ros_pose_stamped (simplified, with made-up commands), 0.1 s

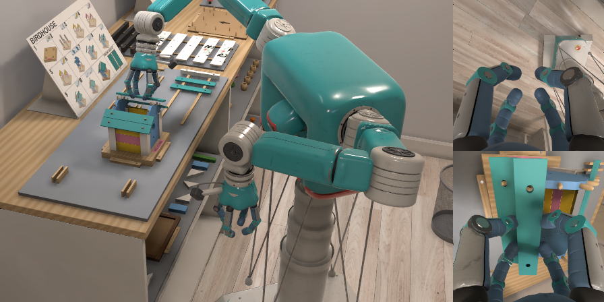R 452 -328 169, 22 34 -91, 94 17 29, 35, tips 0 -24 123, 26 0 123, 0 25 123, -25 0 123. L 388 359 216, 0 0 -100, 70 -72 0, 26, tips 0 19 123, 20 0 123, 0 -20 123, -20 0 124. Base. Camera 743 1270 1083, -28 -78 -57, -95 31 4
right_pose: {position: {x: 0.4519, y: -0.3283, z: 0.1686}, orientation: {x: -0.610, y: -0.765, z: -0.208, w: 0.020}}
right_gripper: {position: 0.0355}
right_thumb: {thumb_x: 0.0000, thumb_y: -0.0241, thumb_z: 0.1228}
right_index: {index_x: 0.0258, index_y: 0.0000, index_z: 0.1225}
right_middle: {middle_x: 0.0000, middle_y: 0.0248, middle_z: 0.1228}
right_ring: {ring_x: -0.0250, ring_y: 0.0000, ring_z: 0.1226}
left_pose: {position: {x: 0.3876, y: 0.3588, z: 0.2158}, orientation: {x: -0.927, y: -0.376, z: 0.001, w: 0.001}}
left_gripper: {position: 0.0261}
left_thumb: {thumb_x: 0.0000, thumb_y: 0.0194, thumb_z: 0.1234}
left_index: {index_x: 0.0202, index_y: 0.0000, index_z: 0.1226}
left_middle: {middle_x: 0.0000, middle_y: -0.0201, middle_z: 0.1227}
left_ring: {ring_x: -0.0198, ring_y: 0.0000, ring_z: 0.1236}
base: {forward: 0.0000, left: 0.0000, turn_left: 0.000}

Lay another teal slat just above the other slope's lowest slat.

right_pose: {position: {x: 0.4533, y: -0.3262, z: 0.1633}, orientation: {x: -0.609, y: -0.765, z: -0.208, w: 0.020}}
right_gripper: {position: 0.0207}
right_thumb: {thumb_x: 0.0000, thumb_y: -0.0143, thumb_z: 0.1187}
right_index: {index_x: 0.0120, index_y: 0.0000, index_z: 0.1173}
right_middle: {middle_x: 0.0000, middle_y: 0.0099, middle_z: 0.1167}
right_ring: {ring_x: -0.0109, ring_y: 0.0000, ring_z: 0.1175}
left_pose: {position: {x: 0.3873, y: 0.3588, z: 0.2163}, orientation: {x: -0.926, y: -0.376, z: 0.001, w: 0.001}}
left_gripper: {position: 0.0262}
left_index: {index_x: 0.0203, index_y: 0.0000, index_z: 0.1226}
left_middle: {middle_x: 0.0000, middle_y: -0.0210, middle_z: 0.1232}
left_ring: {ring_x: -0.0202, ring_y: 0.0000, ring_z: 0.1234}
